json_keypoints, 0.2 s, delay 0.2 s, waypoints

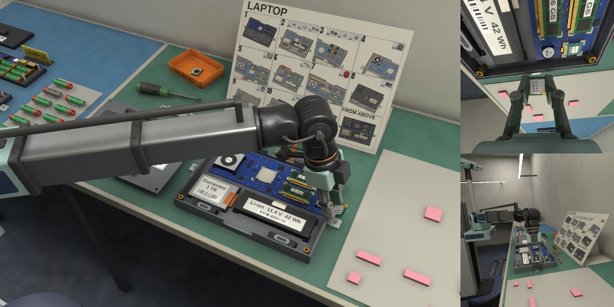R 494 -750 61, 1 -26 -97, 99 -10 4, 26. Base. Camera -59 -847 820, 58 35 -74, 46 -88 -6
{"arm": {"points": [493.0, -719.5, 177.2, 471.3, -747.9, 60.3, 517.0, -752.3, 62.0]}, "base": [0.0, 0.0, 0.000]}

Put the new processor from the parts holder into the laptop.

{"arm": {"points": [510.4, -664.1, 175.7, 496.4, -714.4, 65.7, 523.2, -684.6, 56.4]}, "base": [0.0, -0.5, 0.000]}
